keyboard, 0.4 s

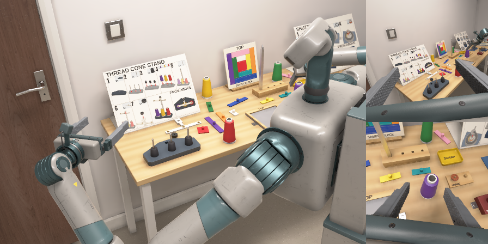R 509 885 1735, -4 76 65, 100 1 6, 78. L -277 624 1026, 32 10 94, 95 -3 -32, 128. Base. Camera 1019, -3 52 85, 100 6 0

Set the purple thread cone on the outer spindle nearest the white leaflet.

R> d1 f1 w1
